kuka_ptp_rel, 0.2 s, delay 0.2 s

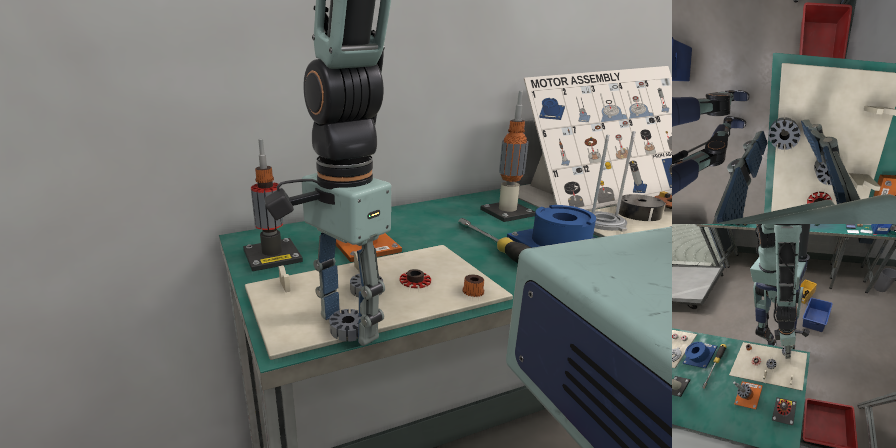R joints -33 44 -6 120 16 17 78, 391 188 25, 0 1 -100, 90 43 0, 63. Torso joints 427. Base. Camera -102 312 362, 90 -21 -38, -24 -97 -4

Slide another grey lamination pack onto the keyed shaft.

GRIP(19.0)
